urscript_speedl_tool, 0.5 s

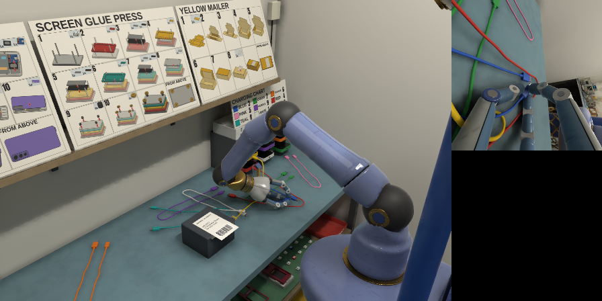R 210 740 1103, 87 47 17, 39 -44 -81, 11, tips 0 -13 147, 11 6 145, -11 9 147. Base. Camera 759, 0 45 89, 100 0 0

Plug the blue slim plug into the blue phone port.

speedl(in_tool([0.026, 0.015, -0.015, 0.00, 0.00, 0.00]), a=5)
rq_move(255)
set_thumb([0.000, 0.005, -0.003])
set_index([-0.009, -0.004, -0.004])
set_middle([0.009, -0.006, -0.004])
set_base([0.000, 0.000, 0.000])
